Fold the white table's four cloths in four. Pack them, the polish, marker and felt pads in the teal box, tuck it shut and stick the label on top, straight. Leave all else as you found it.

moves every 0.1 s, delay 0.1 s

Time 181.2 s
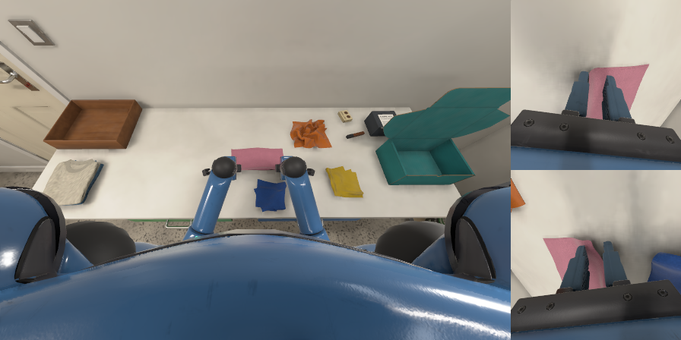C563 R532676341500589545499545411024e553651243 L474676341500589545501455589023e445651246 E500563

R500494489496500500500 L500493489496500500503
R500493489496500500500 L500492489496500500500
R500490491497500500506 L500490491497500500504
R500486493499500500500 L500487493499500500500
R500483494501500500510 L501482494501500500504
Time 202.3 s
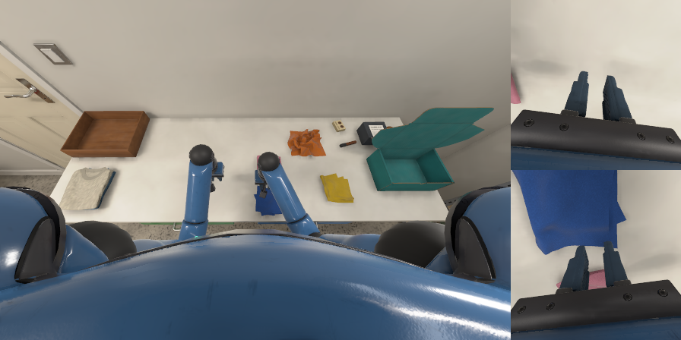C563 R511689323500600500400500501025e548651255 L456677329500599510400500501024e446651251 E500563

R499515499500500500497
R499512500
R500510499
R500507499
R500506500
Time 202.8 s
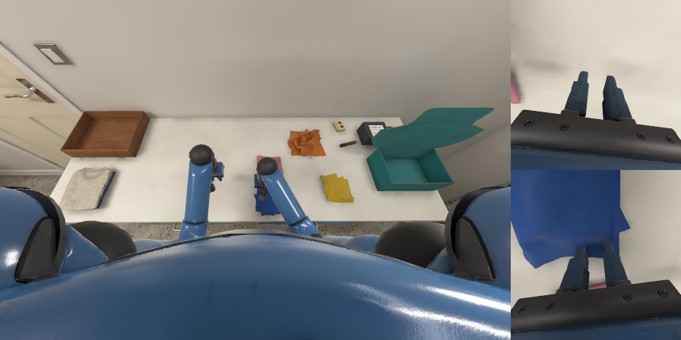C563 R510698322500600500400500501022e548651253 L456677329500599510400500501024e446651251 E500563

R500505500
R500504500
R500503500
hold
R500502500
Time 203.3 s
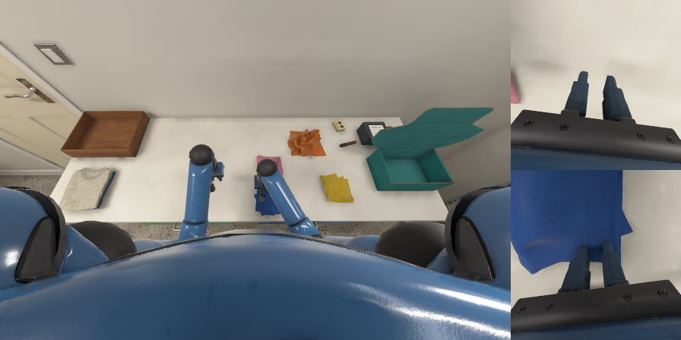C563 R510699323500600500400500501022e548651253 L456677330500599510400500501024e445651251 E500563

hold
hold
R500502500500500500497
hold
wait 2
R500502500500500500497
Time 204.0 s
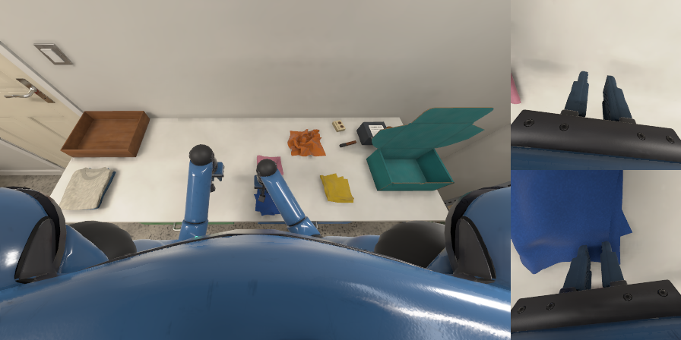C563 R510699323501600500400501501019e548651253 L456677330500599510400500501024e445651251 E500563

R500502500500500500497
hold
hold
R500502500500500501496
hold
hold
